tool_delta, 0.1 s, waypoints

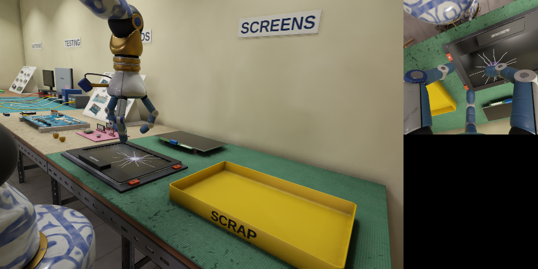R -172 139 541, 1 100 4, -3 -4 100, 59, tips 0 -42 144, 31 18 137, -31 18 137. Base. Camera 247, 2 23 97, 100 -8 0

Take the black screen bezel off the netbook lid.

R520510510499500519484t500512495i491495495m509495495 B500500500
